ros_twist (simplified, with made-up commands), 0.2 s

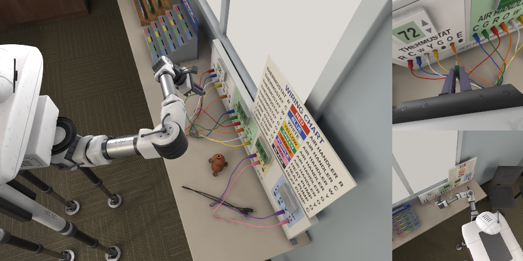R 722 300 930, 66 1 -75, 2 -100 1, 11. Base. Camera 609 -462 1850, 6 52 -85, 99 -12 0

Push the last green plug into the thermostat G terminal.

twist: {linear: {x: 0.154, y: 0.094, z: -0.091}, angular: {x: 0.00, y: -0.02, z: 0.54}}
gripper: {position: 0.000}
cmd_vel: {linear: {x: 0.000, y: 0.000}, angular: {z: 0.00}}
